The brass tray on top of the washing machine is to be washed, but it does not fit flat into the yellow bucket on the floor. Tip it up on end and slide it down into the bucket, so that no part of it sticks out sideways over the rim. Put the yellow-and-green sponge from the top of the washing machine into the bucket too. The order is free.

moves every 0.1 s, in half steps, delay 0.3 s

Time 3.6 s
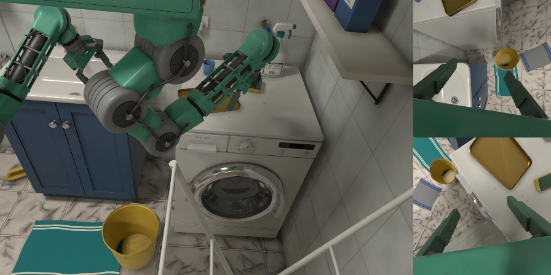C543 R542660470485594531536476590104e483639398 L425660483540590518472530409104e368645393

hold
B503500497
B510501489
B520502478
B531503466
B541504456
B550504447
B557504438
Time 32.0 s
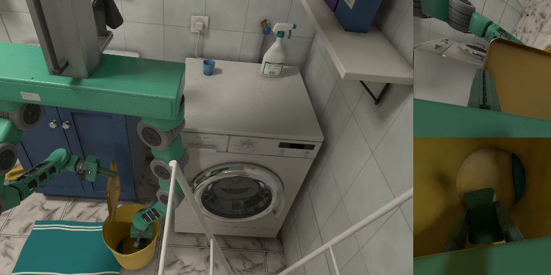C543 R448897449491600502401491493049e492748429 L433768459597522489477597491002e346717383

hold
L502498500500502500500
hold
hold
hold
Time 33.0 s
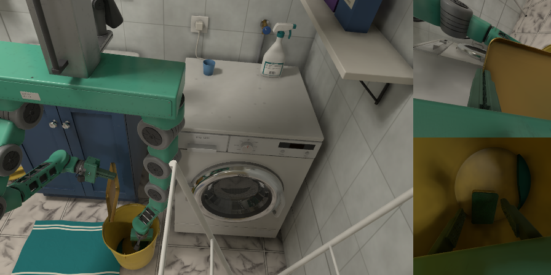C543 R448902448490600502401491492076e480749435 L432770459597522489477597491002e348718382

R501488504 L502502500
R502474508 L503504497
R505452513 L509506496
R506436517 L513508493
R505412523 L515510492500498500500
R502396528e584474429 L516512490
R503384532e573470426 L516514490
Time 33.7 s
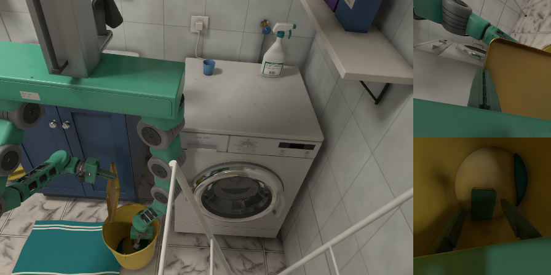C543 R448896450491600502401491492076e493747428 L433771458597522489477597491002e344719384

R504382534e555470428 L518516490
R506378536e540468431 L521516491
R506380536e526470436 L522516491500498502500e465504525
R509384541 L526516488e435500556
R515392548 L531520483
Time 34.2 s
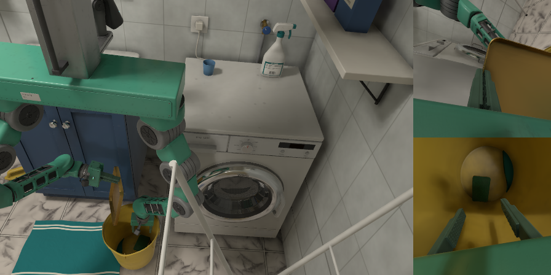C543 R450873455490600502401490492076e507742414 L437774456597522489477597491002e334720388

R527406564 L544524477499498502500
R536418578 L550530476499498502500
R547428588 L558536476499498502500
R547436586 L554548477
R537454563 L543574484499498504500
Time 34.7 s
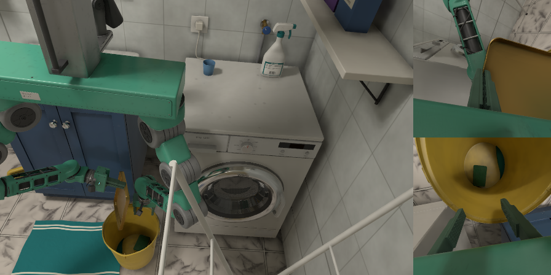C543 R453847466490599502401490492076e508735400 L444779453597523490477597491002e319722403

R523472538e470516505 L529600491497500507500e514528542
R511490514 L518620498498500509500e548542530
L511626502497500507500e556542520
L509628502497500507500e560544521
R500500502 L509628504498500509500
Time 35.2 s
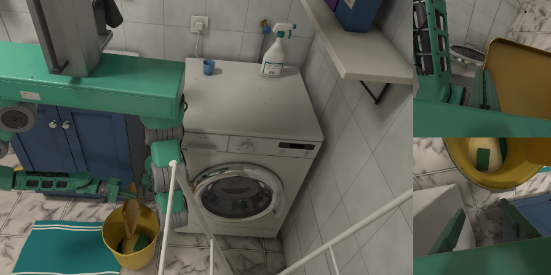C543 R462833482490600502401490492076e494737396 L455793448596525491474596490002e316731426

L509626504498500509500
L509626502496500509500
L509626504496500511500
L513624505497500513500
L516616507495500513500
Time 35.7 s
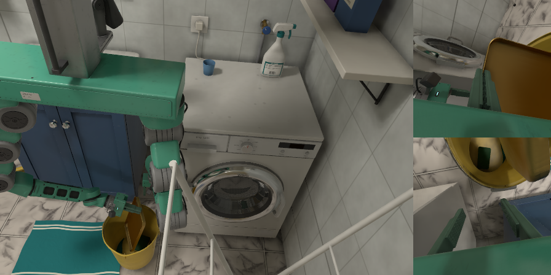C543 R462833483491600502401491492076e493738396 L458827449595530490469594488002e336743433

L520606508495500513500
L518584506495500513500
L513566505497500513500
L507546503
L502532501499500506500
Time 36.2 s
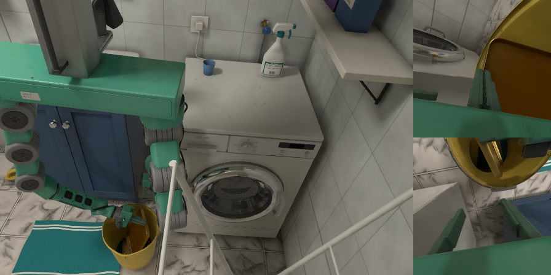C543 R462833483491600502401491492076e493738396 L461852451593536489462591484002e355748440

L500516502
L502506501499500502500
hold
hold
hold
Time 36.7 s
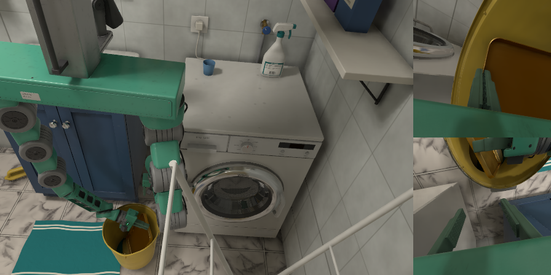C543 R462833483491600502401491492076e493738396 L464862451590541489457589483003e371749446

hold
L496502499500500500514
hold
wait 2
L498500500
hold
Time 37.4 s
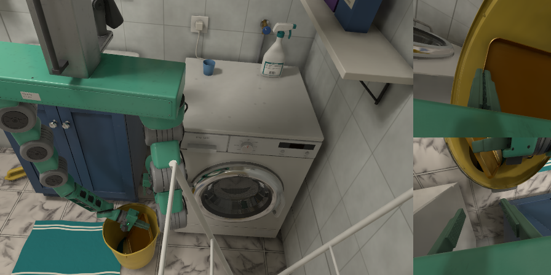C543 R462833483491600502401491492076e493738396 L464862451590541489457589483002e372749446

hold
L492496502
L478490503500500500540
L456476504500500500540
L442460505500500500540
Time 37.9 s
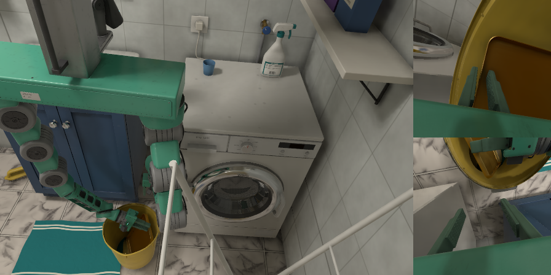C543 R462833483491600502401491492076e493738396 L463863451590542489457589483020e372749446

L448440506500500500540
L464422504500500500540
L479406505
L481398505
L479396505
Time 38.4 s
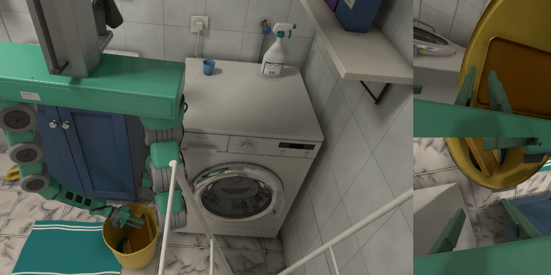C543 R462833483490600502401490492076e493738396 L454856452590542488456588483030e353748438

L478396503
L482416502
L490438500
L496466501
hold
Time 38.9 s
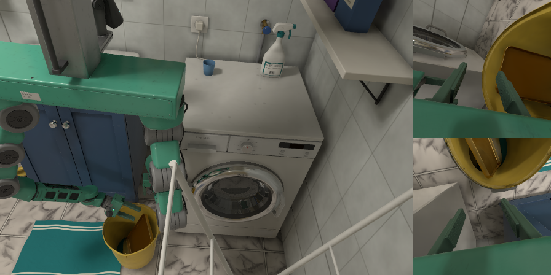C543 R462833483490600502401490492076e493738396 L448830453590543489456588483062e332739421

hold
hold
hold
hold
hold
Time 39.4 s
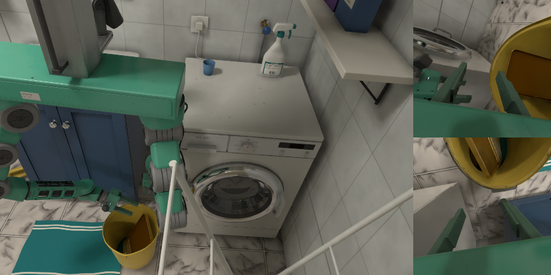C543 R462833483491600502401491492076e493738396 L447824454590542489456588483062e330737419

hold
hold
hold
hold
hold
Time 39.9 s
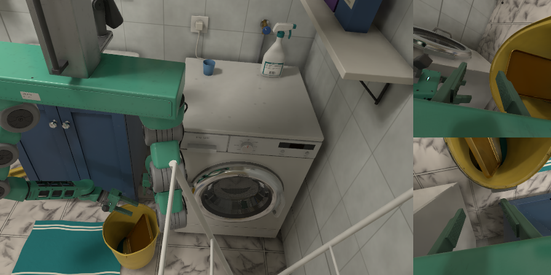C543 R462833483491600502401491492076e493738396 L447824454590542489457589483062e330737419

hold
hold
hold
hold
hold
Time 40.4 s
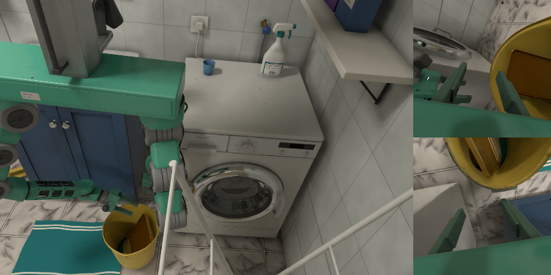C543 R462833483491600502401491492076e493738396 L447824454590542488457589483062e330737419

done
